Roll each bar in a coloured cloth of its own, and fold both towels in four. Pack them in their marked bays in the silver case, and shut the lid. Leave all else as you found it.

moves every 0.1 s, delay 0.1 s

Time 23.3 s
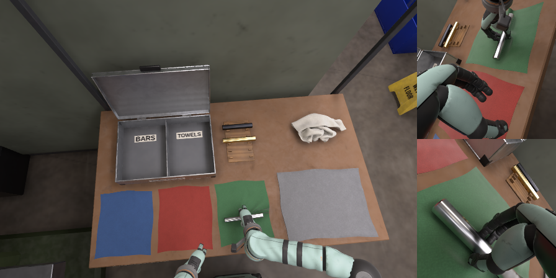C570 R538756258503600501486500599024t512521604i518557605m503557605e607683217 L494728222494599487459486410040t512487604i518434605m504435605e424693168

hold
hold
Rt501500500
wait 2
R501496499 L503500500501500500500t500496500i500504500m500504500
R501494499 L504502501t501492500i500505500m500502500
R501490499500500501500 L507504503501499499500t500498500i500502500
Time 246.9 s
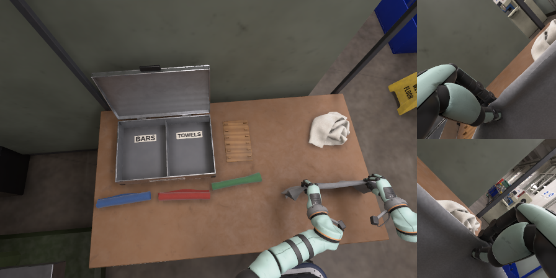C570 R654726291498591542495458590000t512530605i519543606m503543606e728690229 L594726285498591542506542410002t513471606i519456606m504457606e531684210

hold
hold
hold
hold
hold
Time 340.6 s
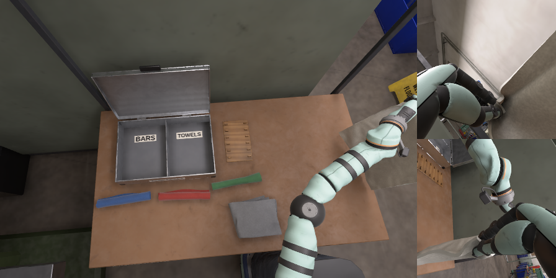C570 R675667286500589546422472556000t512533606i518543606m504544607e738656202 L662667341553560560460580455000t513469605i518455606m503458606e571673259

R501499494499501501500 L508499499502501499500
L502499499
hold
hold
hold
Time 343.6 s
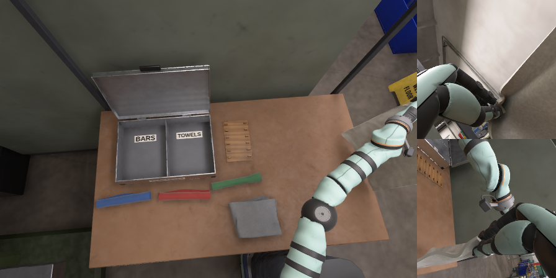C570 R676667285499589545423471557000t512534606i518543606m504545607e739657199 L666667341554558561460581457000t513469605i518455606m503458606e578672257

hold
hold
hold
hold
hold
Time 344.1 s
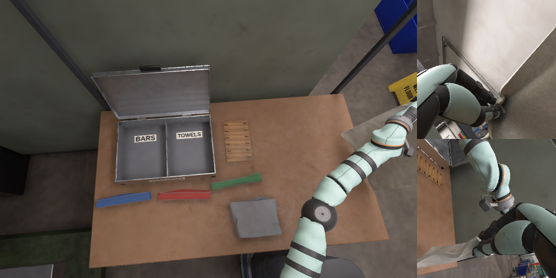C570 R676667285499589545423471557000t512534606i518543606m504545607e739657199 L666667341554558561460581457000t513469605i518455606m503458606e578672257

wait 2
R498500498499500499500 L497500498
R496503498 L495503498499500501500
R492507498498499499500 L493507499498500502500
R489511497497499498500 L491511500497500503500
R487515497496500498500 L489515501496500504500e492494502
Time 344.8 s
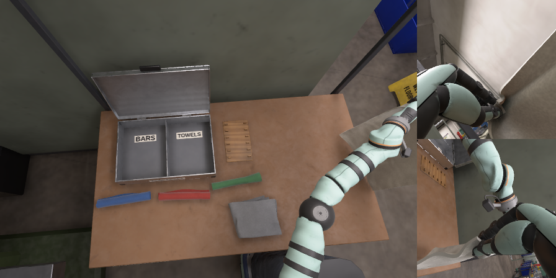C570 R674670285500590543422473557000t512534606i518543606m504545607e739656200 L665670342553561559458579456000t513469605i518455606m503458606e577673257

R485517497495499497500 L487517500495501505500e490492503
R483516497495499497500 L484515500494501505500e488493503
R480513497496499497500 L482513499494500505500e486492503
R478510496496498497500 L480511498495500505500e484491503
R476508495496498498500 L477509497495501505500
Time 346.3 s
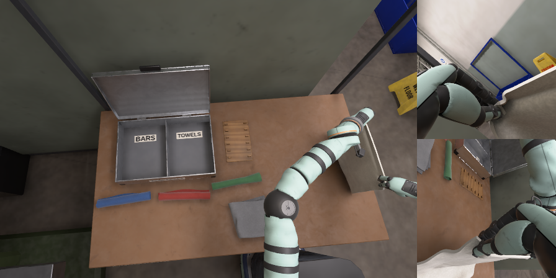C570 R642693282510596525414496551000t512534606i518543606m504545607e727650233 L636692341537585537438552442000t513469605i518456606m503459606e551667261

R479515496498497498500 L481516497496501504500
R480515496497498498500 L481516497497501504500
R482513497 L483513498497502504500
R485511497498498499500 L485510498497502503500
R490507497 L489507498498501502500
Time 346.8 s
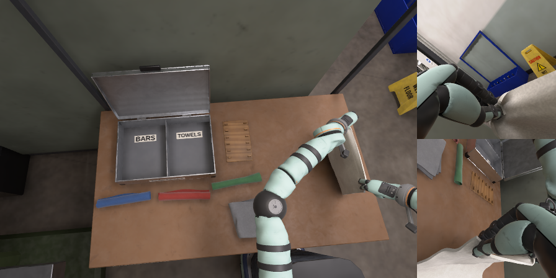C570 R632701281512597521412501548000t512534606i518543606m504545607e719651244 L627701340532590530432544441000t513469605i518456606m503459606e545672262

R493503497 L493504498
R496501497 L496501497499500501500
hold
L499499498
hold
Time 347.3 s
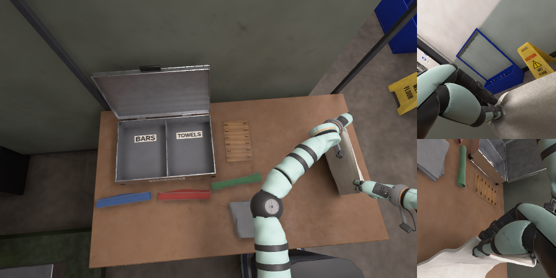C570 R630703280512597521412501547000t512534606i518543606m504545607e717651247 L625703340531591528431541440000t513469605i518456606m503459606e543673262

hold
hold
R499498498500500499500
hold
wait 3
R496500497 L496500498
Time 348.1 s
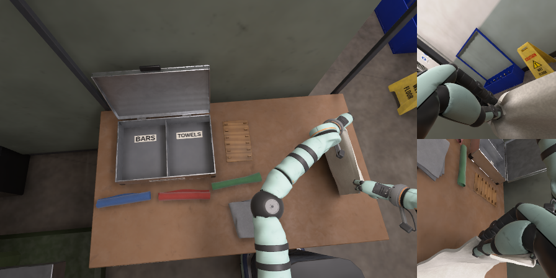C570 R630703281513597521412502547000t512534606i518543606m504545607e717651247 L625703340531591528431541440000t513469605i518456606m503459606e544673262

R493501497499499500500 L492501498500501501500
R488504497499498499500 L487503498499502502500
R483506497499498498500 L483505498499502502500
R479507497498497498500 L479508497499503502500
R477509496498496498500 L477509497498503502500
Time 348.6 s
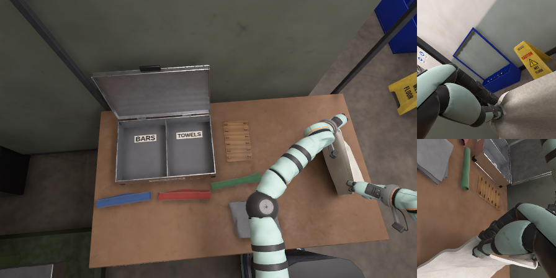C570 R625706280514597520411504545000t512534606i518543606m504545607e713651251 L619705339529592526429539442000t513469605i518456606m503459606e540675261

R477511496498497498500 L477510497498503503500e488508498
R479512496498497499500 L479512497498504503500e490508497
R481514496499497499500 L481514497498503502500
R483516496499498499500 L483516497499503502500
R484518496499498498500 L484518497499503502500
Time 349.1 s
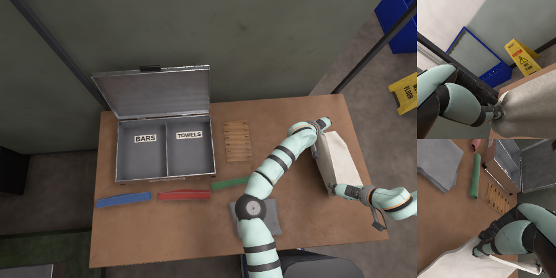C570 R614713279516597517408508539000t512534606i518543606m504545607e702654260 L608713339527594521424534445000t513470605i518456606m503459606e533679260

R484519496499498498500 L484519498499503502500
R484519496499498499500 L484519498499503502500
R484519497499498499500 L485519497499502502500
R485519496499498499500 L485518497499502502500
R485519496499498499500 L484518497499503502500
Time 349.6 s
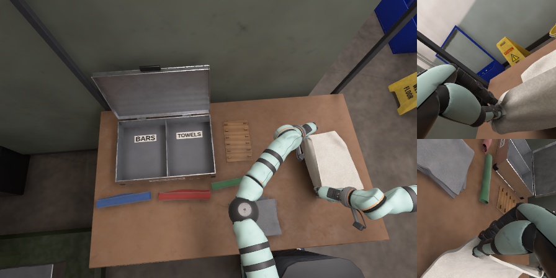C570 R605724278519597516407512536000t512534606i518543606m504545607e691659266 L600724338525595518421531448000t514470605i518456606m503459606e529687259

R485519496499498499500 L484519498499503502500
R484519497499498498500 L485519498499503502500
R485519496 L485519498499503502500
R485519496499498499500 L485518498499502501500
R485519496499498499500 L485518497500502500500
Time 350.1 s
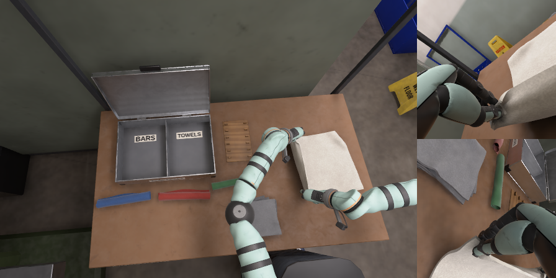C570 R598735278521597515407515533000t512534606i518543606m504544607e681667271 L592735337523596515417527451000t514470605i518456606m503460605e527694257

R485519496499498500500 L485518497501503498500
R485519496499498500500 L485519497502503498500
R485519496499497500500 L485519497502502498500
R485518496499497500500 L484518497502503497500
R484517496499498500500 L483516497502503497500
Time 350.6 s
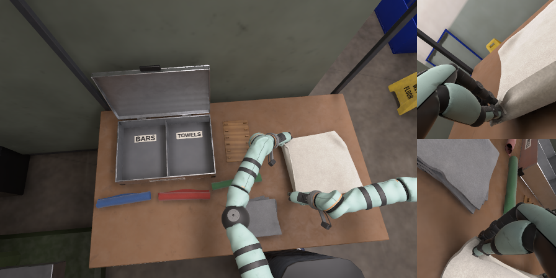C570 R589746277521597514405517528000t512534606i518543606m504544607e672675273 L584746337527595516416531456000t514470605i518456606m503460605e525703254

R484514497499498500500 L484513498502503497500
R486510497 L485510498502503496500
R490506496499499501500 L489506497502502497500
R493503496 L494502497
L497500498
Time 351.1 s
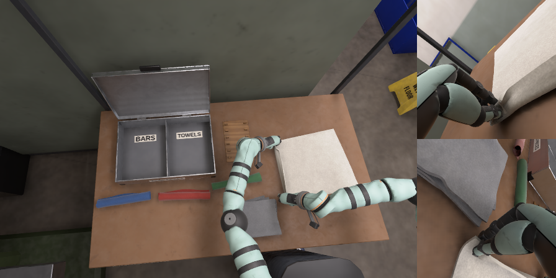C570 R582753276521597513405517525000t512534606i518543606m504544607e665681273 L576753336534593517416538460000t514469605i518456606m503460605e525710252

hold
R500499498
hold
L501497499
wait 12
L500497498501501499500
R500499497499499500500 L498497498
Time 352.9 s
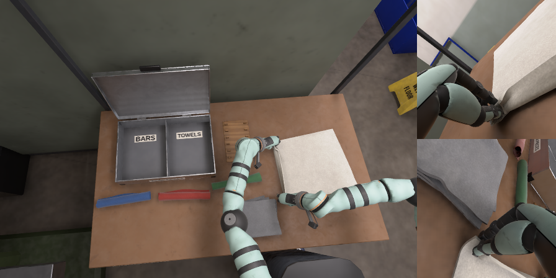C570 R582753276521597513405517525000t512534606i518543606m504544607e664682273 L576753336533593517416538460000t514470605i518456606m503460605e524710252

R500500497498498500500 L496498497501502498500
R500500498498498500500 L493498497501503497500
R500500498498497500500 L491499496502503496500
R500501498498496501500 L490499495503503496500
R500501498498496501500 L489498495502503496500
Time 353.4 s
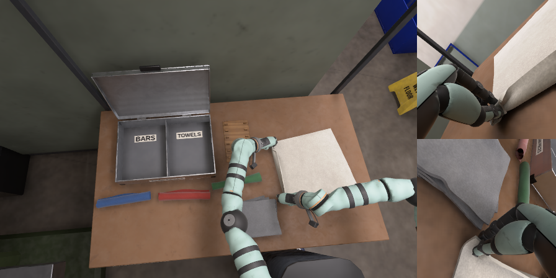C570 R581754276520597511404518521000t512534606i518543606m504544607e664683273 L573754335539591518417542464000t514469605i518456606m503460606e524711251

R500501498497497500500 L489498495502503496500i497525487
R500501498497497500500 L490499496502503496500
R499501498498497501500 L492499496502502497500
L495498497501502498500
R501500498499499500500 L496498497
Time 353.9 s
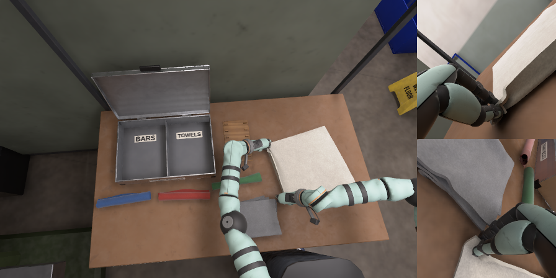C570 R581755276519598509403517514000t512534606i518543606m504544607e665684273 L568754334546587519419549470000t514469605i518456606m503460605e524713250

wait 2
R500499498
hold
Rt505539479i497476487m501485492 Lt503465481
Rt504528487i498484492m500492494 Lt501475488i498515492m501504496
R500499498500500501500t501505496i499502498m500506498 Lt499497497i499497499m500489499e505503501
Rt501489499i500514500m501512500e500499500 L500497498t498513499i499484499m500481501
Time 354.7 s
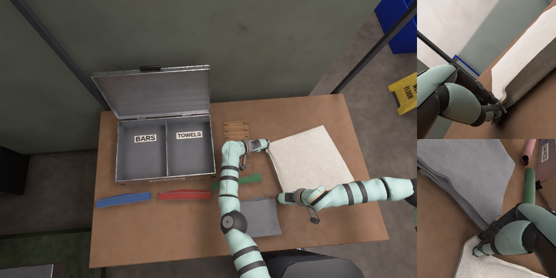C570 R581755276519598508402518514000t512534606i518543606m503544606e665684273 L567754334547587518419550471000t514469605i518456606m503459606e525713250

Rt501485498i500517500m501513499 Lt498517500i500483500m500484500
R501498499501500501500t502484499i500516500m501513500 Lt499519500i500482498m500484499
Rt500491500i500507500m500506500 L501497498t500509500i500492499m500492499
R501498498500500501500t500497500i500501500m500502500 Lt500502500i500498500m500496500
Rt500501500i500498500
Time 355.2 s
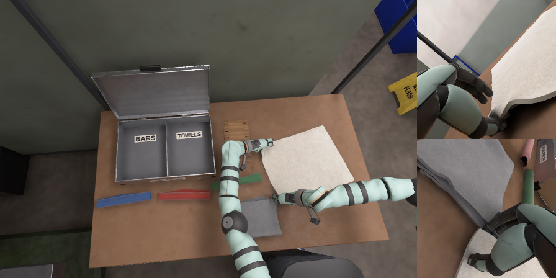C570 R581755276517598509402516514028t513519604i518561605m504560605e666684273 L566754334547587518419550471036t513485604i518436605m504437605e525714250

R500498499m500499500
R500498499500500501500 L500497498t500499500i500501500m500501500
hold
hold
hold
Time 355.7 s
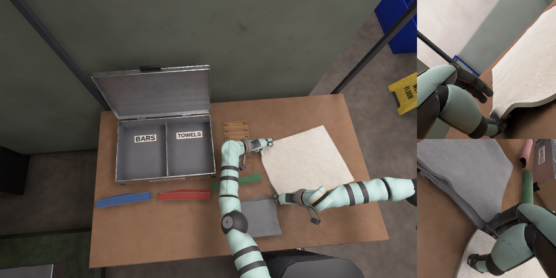C570 R581755276516598508402515514026t513520604i518559605m504559605e666684273 L566754334547587518419550471034t513484604i518437605m504437605e525713250

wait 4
R502499500 L502497497
hold
L502498497
hold
L501498498
hold
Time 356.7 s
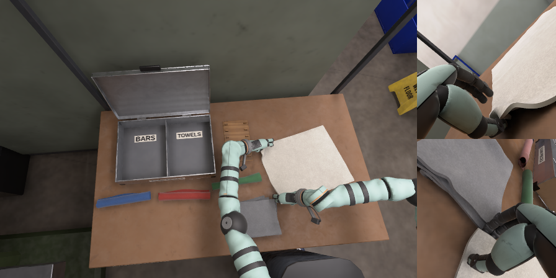C570 R581755276516598508402515514026t513520604i518559605m504559605e666684273 L567754333547587518419550471034t513484604i518437605m504437605e525714250

R500497499 L499497497
R499496499 L497496496
R497494499 L494494496500500502500
R496491499 L491492494499500503500
R498487500500500501500 L490489493498499504500
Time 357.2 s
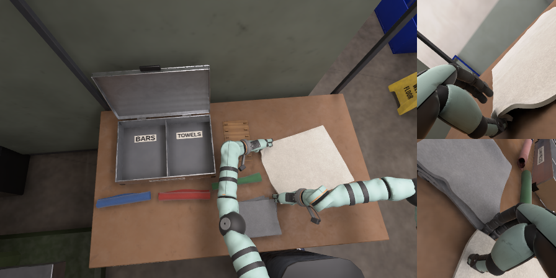C570 R581754276516598508402515514026t513520604i518559605m504559605e666684273 L565753333546587518418550471034t513484604i518437605m504437605e523714249

R501484501500502502500 L491486492498497505500
R505480503500505502500 L494480492497494508500
R509478505499507503500 L497477492495491510500
R513479507498508503500 L500478492494489510500
R517481510499509503500 L503480491495489510500
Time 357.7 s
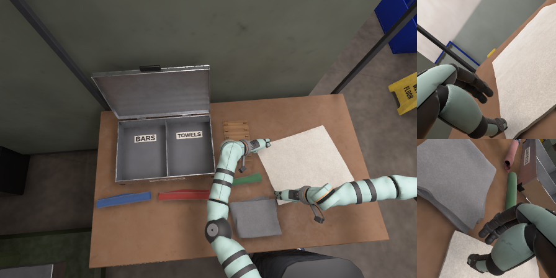C570 R581745278513599507403511520026t513520604i518559605m504559605e669678273 L560745329532593516416536461034t513484604i518437605m504437605e510710244

R521485513500511503500 L506484490496487507500
R523489516500512502500 L507489489496485503500
R525492518500513502500 L509492488496484501500
R526493519500513502500 L511493488496484501500e493490497
R527494520500513501500 L512493488496485501500e496490499
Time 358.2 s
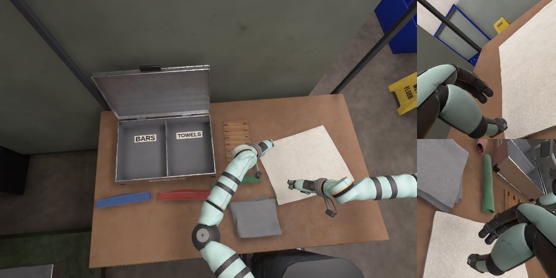C570 R592738286509600503409507540026t513520604i518559605m504559605e681674272 L562738324517597514426523436034t513484604i518437605m504437605e501700241

R527495520500514501500 L511494488496484501500
R527495520500514501500 L511494488497484501500
R527494520500513501500 L511494488497484502500
R526494519501513502500 L511494488496484502500
R526494519501513502500 L511494488496484501500
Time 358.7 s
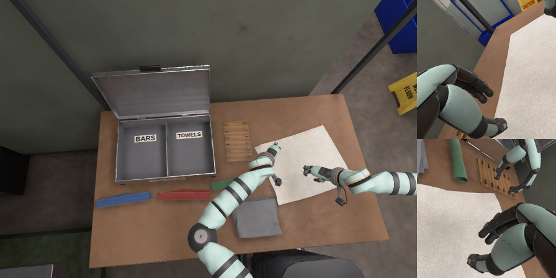C570 R607736298506600501422505562026t513520604i518559605m504559605e693672268 L568736318510599513449516416034t513484604i518437605m504437605e499694241

R527494520500513501500 L511495488496484501500
R527495520500513501500 L510494489496484502500
R526495520500514501500 L510494489496484502500
R526494520501514501500 L511494488497484501500
R526494519501513501500 L511494488497484501500
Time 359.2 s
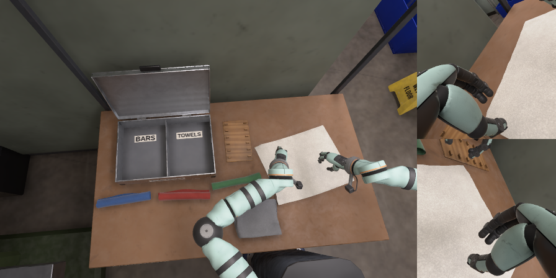C570 R621733310503600500440502580026t513520604i518559605m504559605e701671265 L573733312505600508477508403034t513484604i518437605m504437605e503692245

R526494519500513502500 L510494488496484502500
R523495517500512502500 L509495490497486502500
R519495514501510501500e504496497 L507495492498488502500
R514496510501507500500 L505496493498491501500
R507497505500504500500 L503497495498495500500
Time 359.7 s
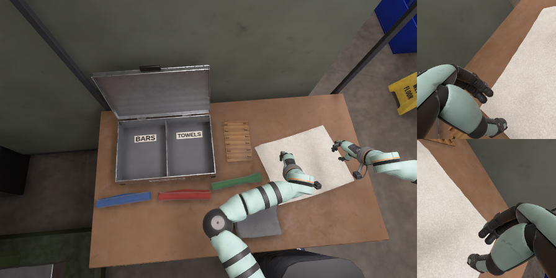C570 R634731320500600500460500592026t513520604i518559605m504559605e706669262 L578731307500600503504503400034t513484604i518437605m504437605e510688250

R502498501 L501498497499498500500
hold
R500498499
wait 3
L499499499
R499498499
L499499500
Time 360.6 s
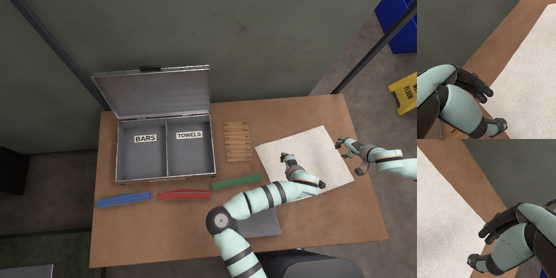C570 R637731322500600500464500593026t513520604i518559605m504559605e707669261 L579731306500600502509502400034t513484604i518437605m504437605e512687251

hold
hold
hold
R499501499t500494500i500506500m500506500 L500501498500499500500t500505500i500495500m500495500
R499504500t500491500i500509500m500509500 L500504499500498500500
R499509502500501500500 L500509500500496500500i500496500
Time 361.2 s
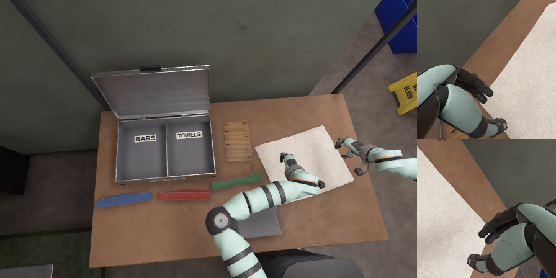C570 R636731322500600500464500593028t513519604i518560605m504560605e706669261 L579731306500600501510501400036t513485604i518436605m504437605e512687251

R499514503 L500514500500495500500
R499519504500501500500 L500519500500493500500
R498523504500502500500 L501522501500492500500
R498523505 L501524501500492500500
R499523505500501500500 L500523501500492500500
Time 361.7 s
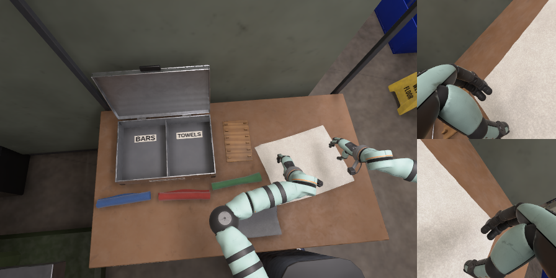C570 R636741324500600499466501594044t513511604i518568605m503568605e704675264 L579741307500600501521501402044t513489604i518433605m504432605e515692253

R499521504500501500500 L500521500500492500500
R498518503501501500500 L500518500500494500500
R499513501501501500500 L500513499500497500500
R499509499 L500509499
R500507499 L500508499
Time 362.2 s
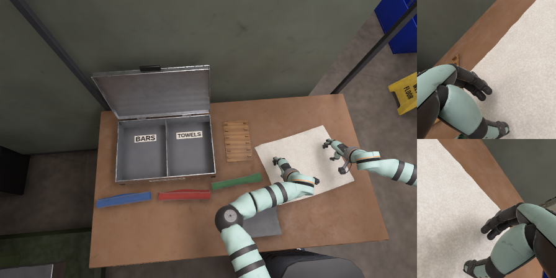C570 R635752327500600499467501595044t513511604i518568605m503568605e701682265 L579752308500600500532500405044t513489604i518433605m504432605e519699253

R500507499 L500507499
R500506499 L500506499
R500505499 L500505499
R499503499 L499503499
R499502499 L499503499
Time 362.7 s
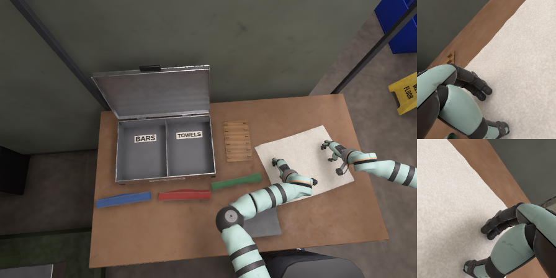C570 R635756327500600499468501595044t513511604i518568605m504567605e700685266 L579756308500600501532501405044t512489604i518433605m504433605e520701253

R500502499
hold
hold
Rt500505500i500495500m500495500 Lt500495500i500505500m500505500
hold
hold
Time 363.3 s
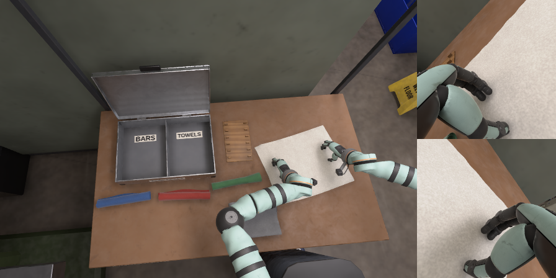C570 R635756327500600500468500595043t513512604i517567605m503567605e700686266 L579757308500600501532501405044t513489604i518433605m504433605e520702253

Rt500505500i500495500m500495500 Lt500495500i500505500m500504500
Ri500495500 Li500505500m500504500
Ri500495500m500496500 Lt500495500i500505500m500504500
Rt500504500i500495500m500496500 Li500506500m500504501
Ri500495500m500496500 Lt500495500i500506500m500504501
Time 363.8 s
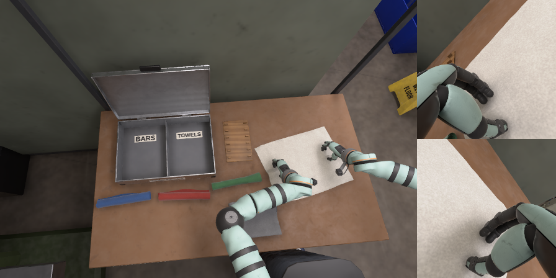C570 R635756327500600500468500595032t513517604i517562605m503561605e700686266 L579756308500600501532501405035t512486604i518438606m504439605e520702253

Rt500504500i500495500m500496500 Li500506500m500504500
Rt500504500i500494500m500496500 Lt500495500i500506500m500505500
Rt500504500i500494500m500496500 Lt500495500i500507500m500505500
Rt500505500i500494500m500496501 Li500507499m500505500
Rt500505500i500494500m500496501 Lt501495500i500508499m500505500
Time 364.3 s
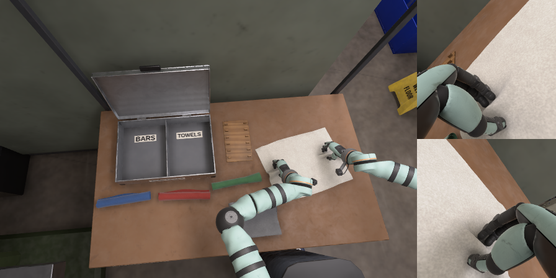C570 R635756327500600500468500595022t513520605i517555606m503555605e700686266 L579756308500600501532501405024t512482605i518445606m504446605e520702253

Rt500505500i500493499m500495500 Lt501494500i500507499m500505500
Rt500505500i500493500m500494500 Li500505500m500504500
Rt500505500i500493500m500495500 Lt500493500i500505500m500504500
Rt500506500i500494500m500495500 Lt500493499i500505500m500504500
Rt500506500i500492499m500495500 Lt500493500i500506500m500504501
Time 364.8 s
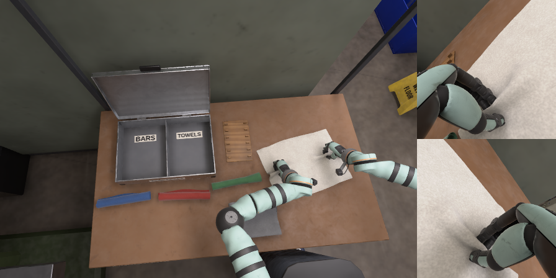C570 R635756327500600500468500595010t513525605i517548606m503548605e700686266 L579756308500600501532501405014t512478605i518452606m504452605e520702253

Rt500507499m500494499 Lt501493499i500506499m500504500
Rt500503499i500497499m500494500 Lt501494499i500506498m500505500
Rm500494500 Lt501496500i500506498m500505500
Rm500494500 Lt500498500i500501500m500505500
Rt501508498i500496499m500499499 Lt501497500i499501500m500501500
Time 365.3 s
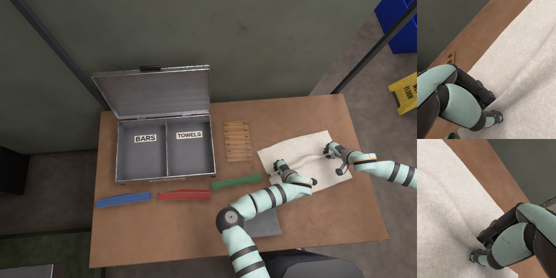C570 R635756327500600500468500595005t512525605i518544606m503542606e700686266 L579756308500600501532501405004t512474605i518457606m504458606e520702253

Rt501513497i500494498m500499498 Lt501491498i499505499m500502499
Rt501516496i499492497m500498497 Lt501486496i499508497m500504498
hold
Li499508497
hold
hold
Li499508497
hold
hold
Lt502486496
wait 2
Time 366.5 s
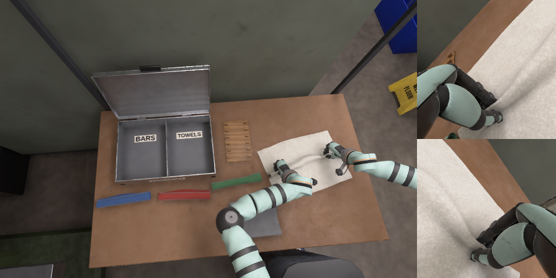C570 R635756327500600500468500595003t512527605i517542605m503543605e700686266 L579756308500600501532501405002t512473605i518458606m503459606e520702253

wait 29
R501500500t503522492i499488495m501494497 L500501499t503478492i498513494m501507496
R501497501t504532485i499481490m501490495 L500498500t504468485i497520489m501510494
R501491502t505535482i499478488m502489494 L500492502t505464482i497523487m501512493e500493502
R501485503t506535482m502489494 L500485503501500500500
R500480504501500500500t506535482i499478488e497488502 L501480505
R501478506501501500500 L501478507501501500500i497523487
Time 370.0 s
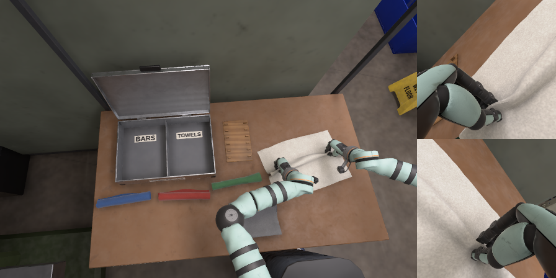C570 R635752329500600500468500595000t512529605i517541605m502542605e700683266 L579752309500600501532501405001t512472605i518458605m503459605e520699253

R502478507501502500500 L500479509501501500500
R502479508501502500500t505535481m500488493 L500479511501501500500
R502480509501501500500 L501479512501502500500t505465482
R502481509501502500500 L501480512502502501500
R502480510502502500500 L501481512502502501500m502512493
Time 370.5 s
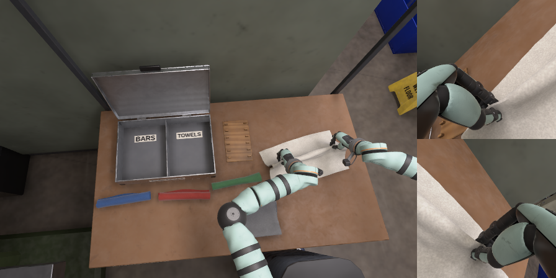C570 R637741334500600501470499596000t512529605i518541605m504542605e700677266 L580741316500600503530503405001t512472605i518458606m503459605e521693255

R502480509501502500500 L501481513501502500500
R502481510501502501500 L501481514501502500500
R502482511502502501500 L500482515502502500500
R501484511502502500500 L499483515502502500500
R501484512502502500500 L499484516502502500500
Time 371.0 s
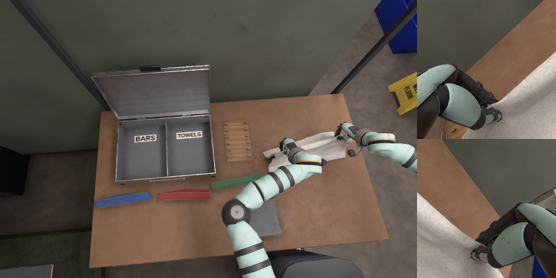C570 R638731340499600504474496597000t512529605i518541605m504542605e699673266 L580732324499600505526505404001t512472605i518458606m503459605e524689257

R501484513502502500500 L499484517502502501500
R500485513502502500500 L499484517502503501500
R500486513502502500500 L499485517502503500500
R500486513502502500500 L499486517502502500500
R501486512502502500500 L499487515502502500500
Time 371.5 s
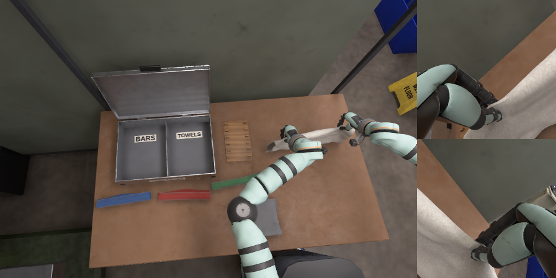C570 R638725347499600506478493597000t512529605i518541605m504543605e695672268 L580724334498600507522508403000t512472605i518458606m502459606e528685259

R500489509502502501500 L499489512502501500500
R500492506 L499491507502501500500
R500494503501501500500 L499494504
hold
L500498499
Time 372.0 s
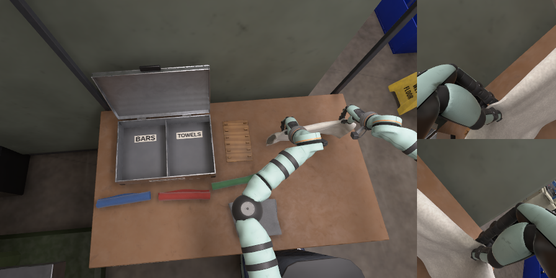C570 R638720353498600509481491598000t512529605i518541605m504543605e692671269 L580720340498600510519510402000t512472605i518458606m502459606e531683260

hold
hold
hold
hold
hold
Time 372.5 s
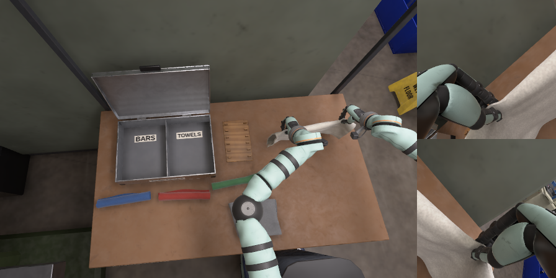C570 R638720353498600509481491598000t512529605i518541605m504543605e692671269 L580720341498599510519510402000t512472605i518458606m502459606e532683260

hold
hold
hold
hold
hold
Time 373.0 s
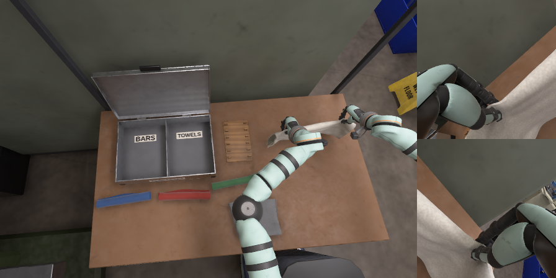C570 R638720353498600509481491598000t512529605i518541605m504543605e692671269 L580720341498599510519510402000t512471605i518458606m502459606e532683260

hold
hold
hold
hold
hold
hold
